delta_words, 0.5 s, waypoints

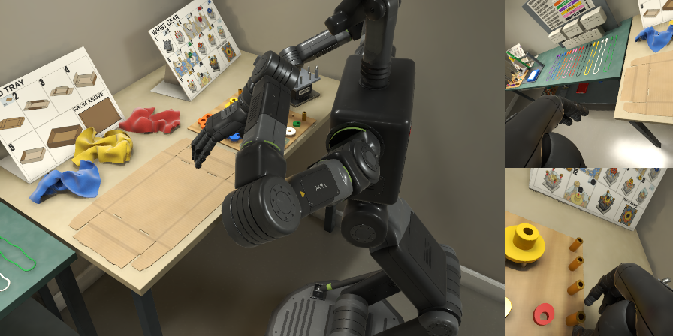R 38 1014 1628, 0 100 0, -49 0 87, 17, tips 15 25 125, 15 69 126, 6 44 74, -10 40 66, -21 40 60. L -77 682 870, 0 100 0, 100 0 7, 96, tips 15 12 123, 21 -106 124, 4 -106 125, -13 -107 122, -28 -104 102. Base. Camera 1069, -2 64 77, 100 3 0

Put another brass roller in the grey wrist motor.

R left 1 down 16 tipaway 0 open 2t500501500i500499500m500500500r500500500l500500500 L away 1 tipaway 0 B500500500
